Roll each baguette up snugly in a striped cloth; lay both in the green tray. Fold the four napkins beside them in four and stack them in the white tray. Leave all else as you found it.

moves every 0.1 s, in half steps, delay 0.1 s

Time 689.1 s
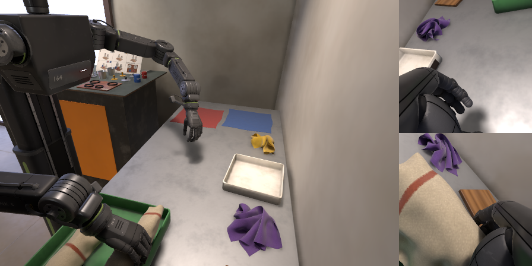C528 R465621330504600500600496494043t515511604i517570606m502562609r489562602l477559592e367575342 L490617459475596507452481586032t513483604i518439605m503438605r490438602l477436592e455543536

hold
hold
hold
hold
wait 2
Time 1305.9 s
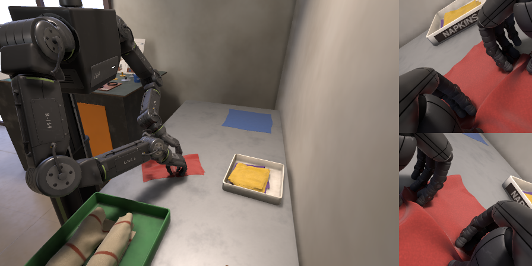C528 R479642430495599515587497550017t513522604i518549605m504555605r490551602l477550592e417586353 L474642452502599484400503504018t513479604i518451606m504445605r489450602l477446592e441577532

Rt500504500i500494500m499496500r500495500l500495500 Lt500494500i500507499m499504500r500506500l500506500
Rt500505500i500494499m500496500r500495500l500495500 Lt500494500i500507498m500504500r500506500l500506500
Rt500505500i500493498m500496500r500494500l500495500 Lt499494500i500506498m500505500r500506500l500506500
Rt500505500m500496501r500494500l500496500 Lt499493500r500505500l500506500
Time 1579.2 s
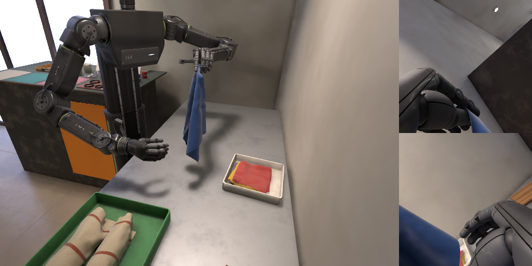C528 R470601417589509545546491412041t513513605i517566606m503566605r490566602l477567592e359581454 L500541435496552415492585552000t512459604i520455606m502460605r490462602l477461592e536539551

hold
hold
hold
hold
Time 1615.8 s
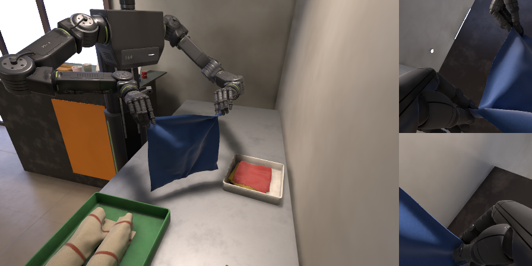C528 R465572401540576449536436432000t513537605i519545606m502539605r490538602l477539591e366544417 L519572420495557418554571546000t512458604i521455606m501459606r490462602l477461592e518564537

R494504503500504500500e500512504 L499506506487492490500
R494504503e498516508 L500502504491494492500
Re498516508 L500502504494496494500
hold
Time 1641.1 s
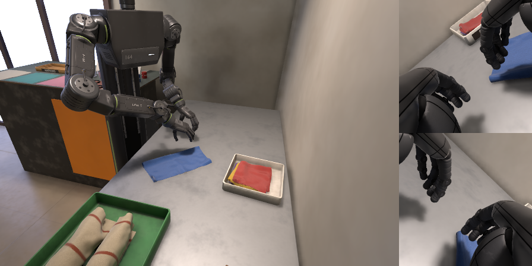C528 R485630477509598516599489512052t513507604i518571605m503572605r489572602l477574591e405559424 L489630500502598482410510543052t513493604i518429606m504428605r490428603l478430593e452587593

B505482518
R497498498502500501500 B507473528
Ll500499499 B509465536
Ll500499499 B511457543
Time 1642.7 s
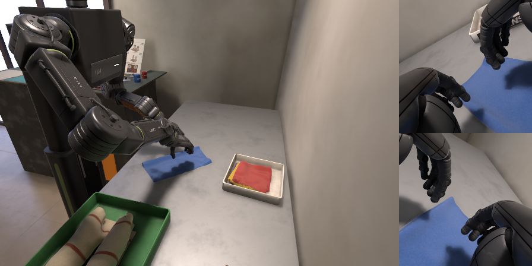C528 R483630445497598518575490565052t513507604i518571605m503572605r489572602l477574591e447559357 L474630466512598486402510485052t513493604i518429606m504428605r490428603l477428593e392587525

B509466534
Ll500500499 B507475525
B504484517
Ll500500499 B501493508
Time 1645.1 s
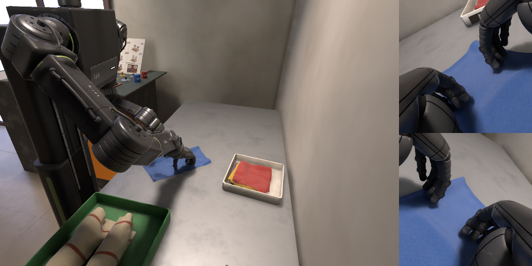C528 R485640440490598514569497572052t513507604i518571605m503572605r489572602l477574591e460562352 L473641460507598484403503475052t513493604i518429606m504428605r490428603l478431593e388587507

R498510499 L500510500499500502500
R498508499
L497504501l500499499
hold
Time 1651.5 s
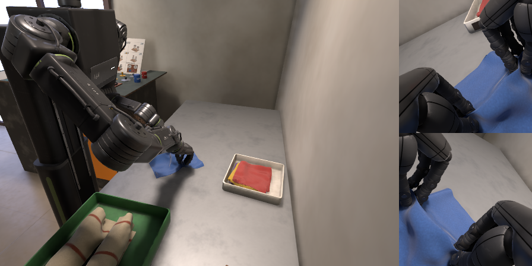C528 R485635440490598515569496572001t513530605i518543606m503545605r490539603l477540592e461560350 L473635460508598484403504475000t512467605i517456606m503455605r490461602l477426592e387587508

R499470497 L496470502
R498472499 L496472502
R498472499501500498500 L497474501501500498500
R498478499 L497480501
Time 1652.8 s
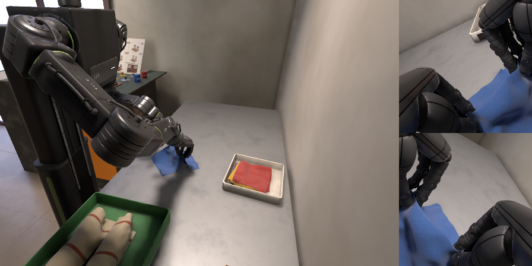C528 R485627440491598515569495572001t513530605i518543606m503545605r490539603l477540592e462556348 L473627460509598485403505476000t512467605i517456606m503455605r490461602l477426592e387587508

R502470497502506497500 L503470502503504495500
R503460495503506495500 L506460501503506495500
R506452494504508493500 L511452502504510493500
R510442492503512490500 L516444500505512491500
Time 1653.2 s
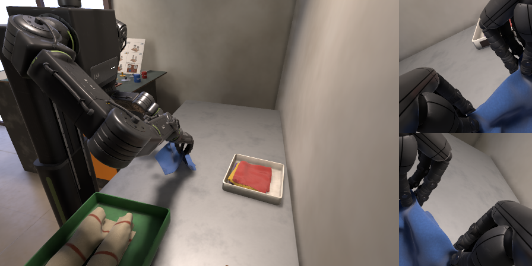C528 R485622440494598517571492570001t513530605i518543606m503545605r490539603l477540592e461555346 L475621460511598486403508478000t512467605i517456606m503455605r490462602l477426592e388587509

R513438489504516489500e492488479 L523438497504514489500
R517436487505518487500e492488479 L528438496505516487500
R522438483505520487500 L535438493505518487500e535510500
R527440481505522484500 L540442491505518487500e535514488
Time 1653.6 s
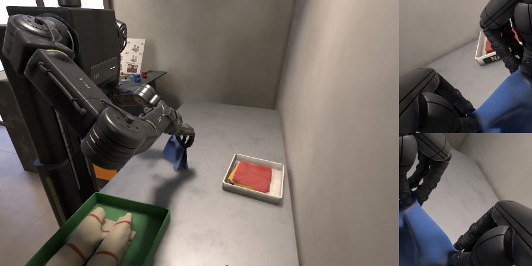C528 R488612439502598520576486563001t513530605i518543606m503545605r490539603l477540592e460554343 L479612459516598487402514486000t512467605i517456606m503455605r490462602l477426592e392588510

R531444479505522484500 L546444490505520484500e541514489
R534448478505524484500 L548448489505520484500e552512498
R536452479505524484500 L553450489505520484500
R539454481505522484500 L555452489505520484500
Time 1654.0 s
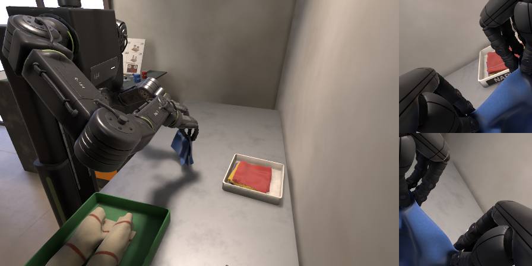C528 R493603435512597521582478552001t513530605i518543606m503545605r490539603l477540592e458553340 L487603457523597488403522498000t512467605i517456606m503455605r490462602l477426592e398590509

R541458482503522483500 L557456490503520483500
R543460481503522483500 L560460489503520483500
R545464483503522483500 L562462490501520482500
R545466483501520482500 L563464491501520482500
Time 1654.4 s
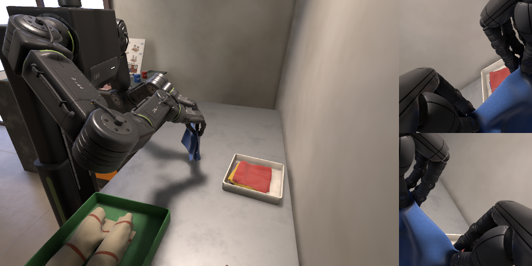C528 R501596433524595521586469541001t513530605i518543606m503545605r490539603l477540592e458553339 L497596455530595487405531509000t512467605i517456606m503455605r490462602l477426592e409591510

R547468484501520482500 L564466489501520482500
R549468485501520482500e508498507 L564468489501520482500
R549470485501520482500e509496508 L565470487501520482500
R550472483500518481500 L565470487501518482500
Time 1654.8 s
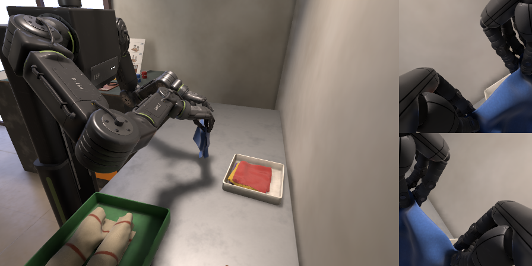C528 R509591430535592519587461531001t512531605i518543606m503545605r490539603l477540592e458553340 L508591453537592484410540520000t512467605i517456606m503455605r490462602l477426592e420590512

R550474483500518481500 L566472486500518481500
R551476481498518483500 L567474484500518481500
R550478478498518483500 L566476483500518481500
R551480477498518483500 L567478481500518481500
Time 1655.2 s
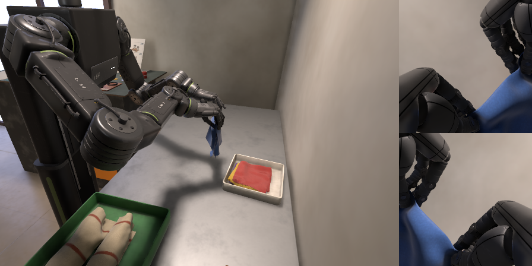C528 R518586427546588515585452522001t512531605i518543606m503545605r490539603l477540592e459553341 L520587450544588480417548530000t512467605i517456606m503455605r490462602l477426592e430588514

R551480477497518482500 L565480480497518482500
R551482477497518482500e511500513 L566480479497518482500
R550482478497518482500e512500514 L566482479497516482500
R547484479498516483500e511500513 L562482481497516482500
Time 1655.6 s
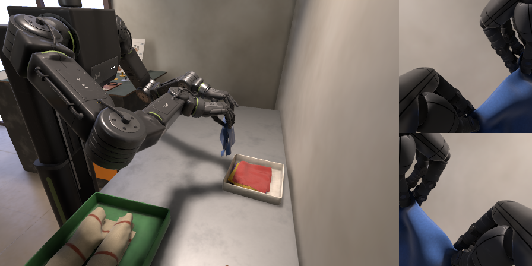C528 R528583423555583509582444515001t512531605i518543606m503546605r490539603l477540592e460554343 L531584446550583474426556537000t513467605i517455606m503455605r490462602l477426592e439585515

R544486480497514485500 L557484482497514485500
R536488482498512487500 L548484486498512487500
R529488487497510489500 L539488488499510490500
R520490489499508490500 L527490493498508492500
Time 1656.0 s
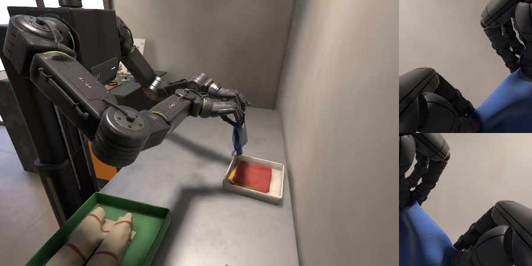C528 R535581420562578503578438509001t512531605i518543606m503546605r490539603l477540592e462554345 L541581442554578469434562542000t513467605i517455606m503455605r490462602l477426592e448582515

R514494492500506493500 L519492495500504493500
L510494499
R502498497
hold
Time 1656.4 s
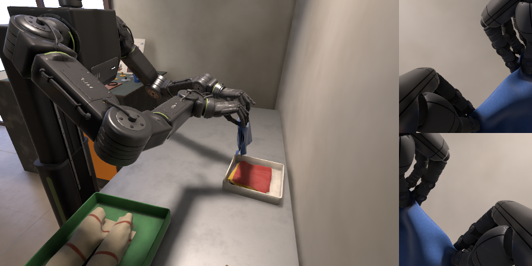C528 R538580419565576501576435507001t512531605i518543606m503546605r490539603l477540592e463554347 L544580441556576467437564543000t513467605i517455606m503455605r490462602l477426592e451580514

hold
hold
hold
hold
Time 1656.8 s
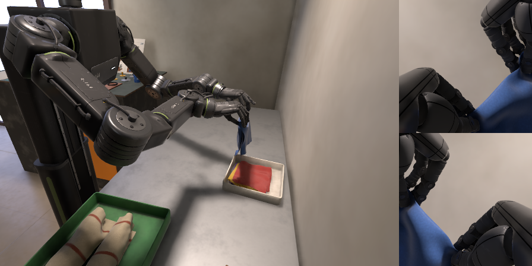C528 R538580419565576501576435506001t512531605i518543606m503546605r490539603l477540592e463554347 L544580441556576467437565543000t513467605i517455606m503455605r490462602l477426592e451580514

hold
hold
hold
hold
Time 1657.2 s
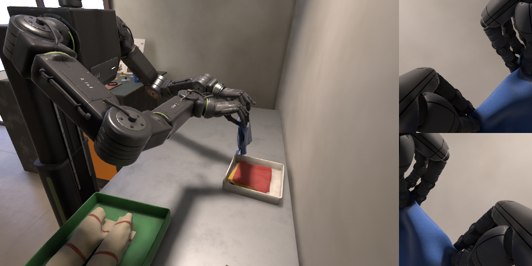C528 R538580419565576501576435506001t512531605i518543606m503546605r490539603l477540592e463554347 L544580441556576467437565543000t513467605i517455606m503455605r490462602l477426592e451580514

hold
R497506498e502504501 L499506502e506500506
R497520498e502518501 L499520502e506516506
R497540498e502536501 L499540502e504534505
R498556499e499552502 L499556502e502548501
R498564499e499558502 L499562502e500554500
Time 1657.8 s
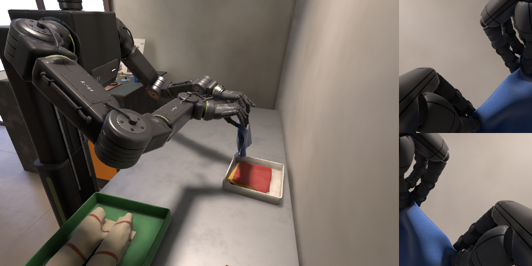C528 R538583419565576501576435507001t512531605i518543606m503546605r490539603l477540592e463557347 L544583441556576467437565543000t513467605i517455606m503455605r490462602l477426592e451582515

R498562499e499558502 L499560502e500554500
R497556498e499556502 L499554502e500554500
R497546498e503550499 L498546503e503550502
R497530498e504540498 L498530503e506542501
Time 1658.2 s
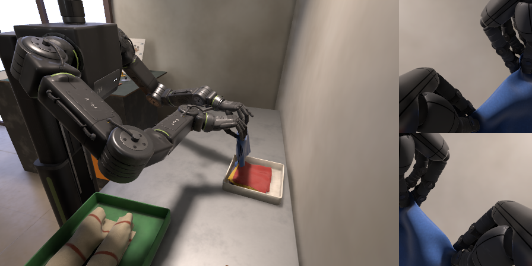C528 R538594419565576501576435507001t512531605i518543606m503546605r490539603l477540592e462566347 L544594441556576467437565543000t513467605i517455606m503455605r490462602l477426592e451592515

Le506524501
hold
hold
L499498502
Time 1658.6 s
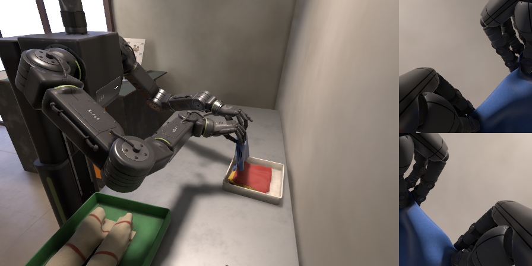C528 R538597419565576501576435507001t512531605i518543606m503546605r490539603l477540592e463571347 L544598441556576467437565543000t513467605i517455606m503455605r490462602l477426592e451597515

hold
hold
R501500498 L503498502500502500500
R505500496498502499500 L507498500499502497500
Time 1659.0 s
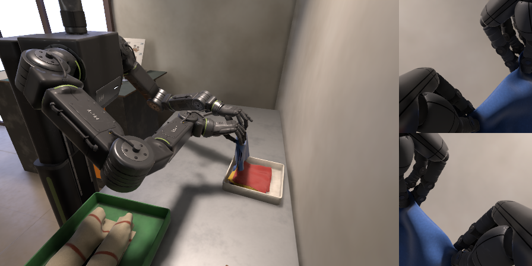C528 R538597419565576501576435507001t512531605i518543606m503546605r490539603l477540592e463571347 L544598441556576467437565543000t513467605i517455606m503455605r490462602l477426592e451597515

R510500494498502496500 L514498496
R517500491498504496500 L520498493499502495500
R523500488497504494500 L528498491498504492500
R530500485498506492500 L535500488498506492500
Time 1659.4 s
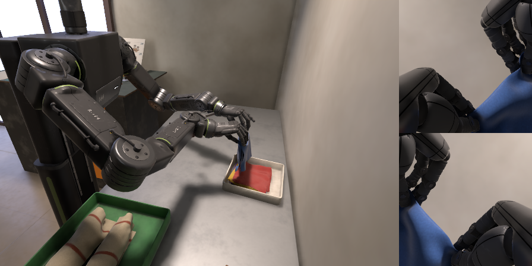C528 R540598418566575499575434506001t512531605i518543606m503546605r490539603l477540592e463571347 L547598440557575466439566544000t513467605i517455606m503455605r490462602l477426592e453596514

R536500482496506491500 L543500486497506489500
R540502479497508489500 L549498485497506489500
R543502479495508488500 L552498482495508488500
R544502477495508488500e511498516 L553498480495508488500
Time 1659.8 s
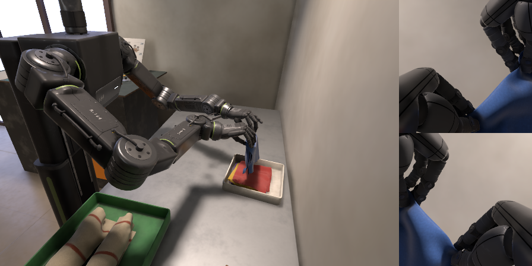C528 R547598415570571496571430504001t512531605i518543606m503546605r490539603l477540592e464572349 L554598437559571462444570545000t513467605i517455606m503455605r490462602l477426592e458594512

R545502478495506488500 L552500482496506486500
R545502478495506488500 L552502482498506487500
R545506478494506490500 L552504482497504489500
R545508478496504491500 L552506482497504489500
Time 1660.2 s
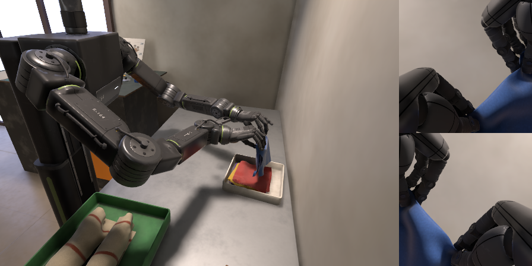C528 R555598412574566491567426504000t512531605i518543606m503546605r490539603l477540592e465572352 L563598433562566458451575545000t513467605i517455606m503455605r490462602l477426592e465589509

R548510477496504491500 L551508484496502491500
R548512477496502491500 L550510486498502492500
R544514480498502492500e513498526 L546510485498500492500
R539514481497500494500 L542510488498500492500
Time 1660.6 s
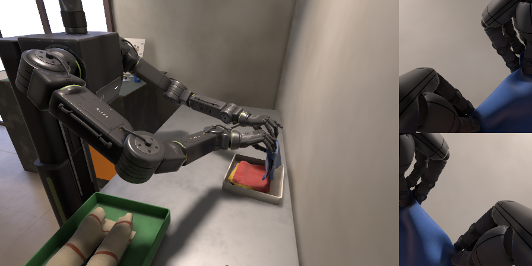C528 R564600408577562488563422504000t512531605i518543606m503546605r490539603l477540592e467573355 L572600430565562456456578545000t513467605i517455606m503455605r490462602l477426592e473583504

R533510483497500494500 L537510489
R528508484 L530508492499500495500
R520506489 L521504496
R512504491 L513502498
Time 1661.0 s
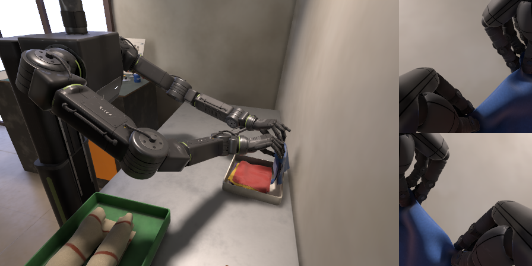C528 R570602406579560488560420505000t512531605i518543606m503546605r490539603l477540592e469572359 L578602427567559455459580544000t513467605i517455606m503455605r490462602l477426592e478578496

L507498500501498498500
R500500496
hold
hold
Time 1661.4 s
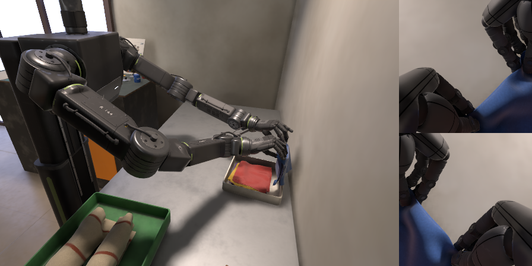C528 R571603405580559488560420505000t512531605i518543606m503546605r490539603l477540592e469572360 L580602427567559455459580544000t513467605i517455606m503455605r490462602l477426592e479576493

hold
L497498505
hold
hold
hold
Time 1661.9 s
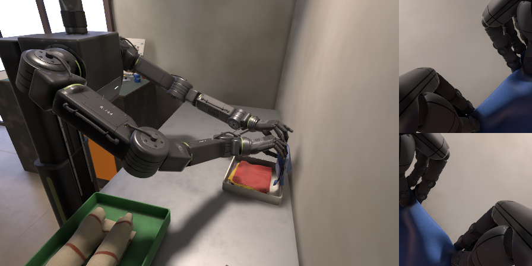C528 R571603405580559488560420505000t512531605i518543606m503546605r490539603l477540592e469572360 L580602427567559455459580544000t513467605i517455606m503455605r490462602l477426592e479576493

hold
hold
R497500498 L498500503
R497504498499500497500 L498502503
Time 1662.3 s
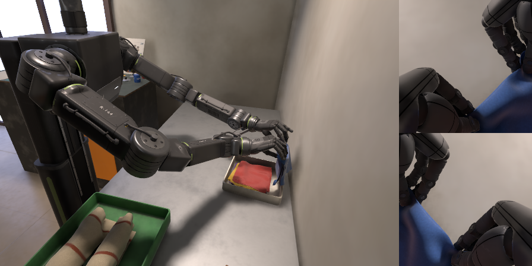C528 R571603405580559488560420505000t512531605i518543606m503546605r490539603l477540592e469572360 L580602427567559455459580544000t513467605i517455606m503455605r490462602l477426592e479576493

R497508498 L498506503
R498512496 L498510503499500497500
R499516497498500499500 L500514504
R499518497 L500518504499500497500
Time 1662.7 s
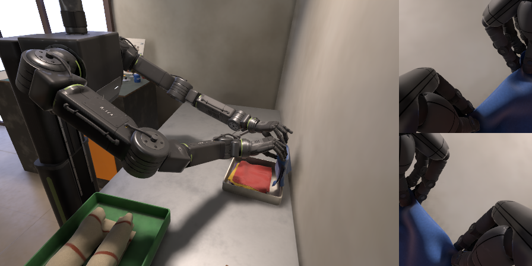C528 R572604405580558488559420505000t512531605i518543606m503546605r490539603l477540592e469573361 L580604427568558455460581543000t513467605i517455606m503455605r490462602l477426592e479576492

R499520497498500496500 L501518503499500497500
R498522496 L499520502
R498520496 L499518502499498497500
R498518496499502497500 L498516503499498497500
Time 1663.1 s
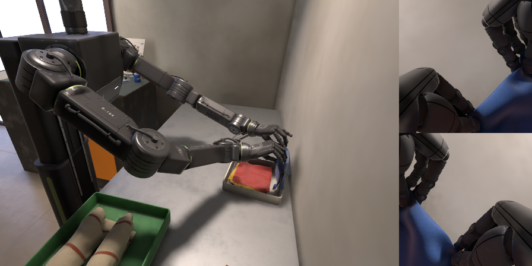C528 R572608405581557487558419506000t512531605i518543606m503546605r490539603l477540592e469575363 L581608427568557454461581543000t513467605i517455606m503455605r490462602l477426592e479576488

R497512498 L498510503
R497510498 L497506505
L497502505501500498500
hold
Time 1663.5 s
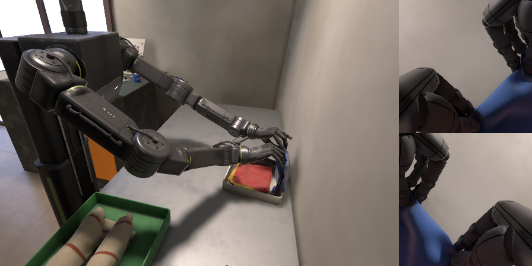C528 R572610405582556487557418505000t512531605i518543606m503546605r490539603l477540592e468576364 L581610426569556454461582542000t513467605i517455606m503455605r490462602l477426592e480575484

hold
hold
hold
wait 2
R478504506499500502500 L477504512501498503500
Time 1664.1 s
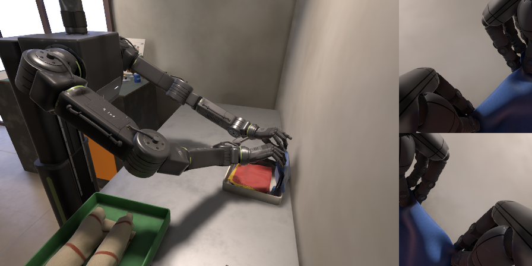C528 R572610405582556487557418505000t512531605i518543606m503546605r490539603l477540592e468576365 L581610426569556454462582543000t513467605i517455606m503455605r490462602l477426592e480575483

R455512513501500505500 L456512520501498505500
R430524524503500511500e480514474 L431524531504500509500
R418532528505500515500e479516473 L416530536506500513500
R424536527506500517500 L421532535507500516500
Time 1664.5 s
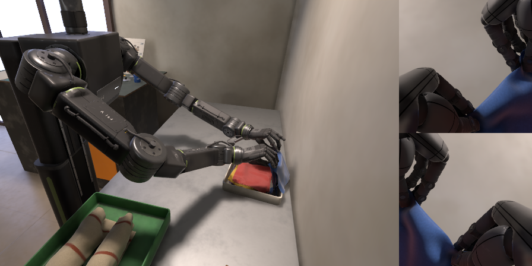C528 R565613408580559488560420505000t512531605i518543606m503546605r490539603l477540592e466578362 L574613429567559456458580544000t513467605i517455606m503455605r490462602l477426592e476581493

R437534521506500517500 L435528527507500516500
R461522512504500514500 L459518518505502512500
R479512504502500508500
hold
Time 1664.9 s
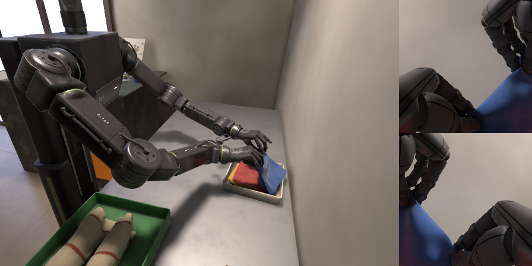C528 R555618412574566490567425502000t512531605i518543606m503546605r490539603l477540592e463580359 L564618433562566458452575546000t513467605i517455606m503455605r490462602l477426592e467589504

hold
L498498503
hold
hold
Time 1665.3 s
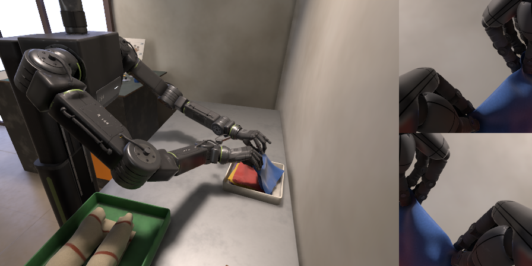C528 R555618412574567490567426502000t512531605i518543606m503546605r490539603l477540592e463580359 L564618433561566457452574546000t513467605i517455606m503455605r490462602l477426592e467589505

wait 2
R491504499501500503500 L494502506502498504500
R486508501502500508500 L488508509504498509500
R475516506506500517500 L476516514507500516500
R468524511509500524500 L467524517510500522500
R460530516511500529500 L463530520512500528500
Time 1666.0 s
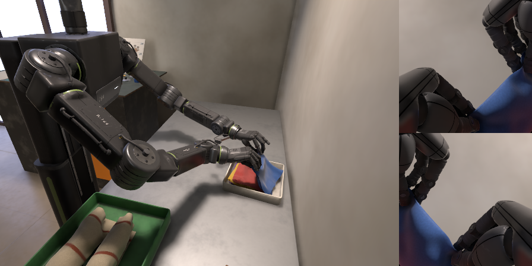C528 R553620412571570491570429501000t512531605i518543606m503546605r490539603l477540592e462581358 L562620434558570459448571547000t513467605i517455606m503455605r490462602l477426592e466589506

R459534515513500533500 L460532521513500533500
R460534513514500536500 L461532519514500536500
R463532511513500533500e501496494 L465530516515500534500
R471526506509500528500 L471524513512500528500
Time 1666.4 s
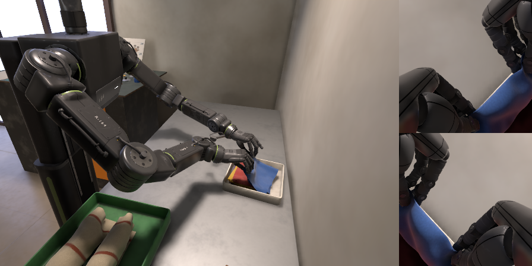C528 R547625415558582497582442496000t512531605i518543606m503545605r490539603l477540592e461582357 L555625437545581464437558552000t513467605i517455606m503455605r490462602l477426592e464589511

R479518504507500520500 L480518511509500519500
R486510501504500514500 L489510507505500512500
L494504506
hold
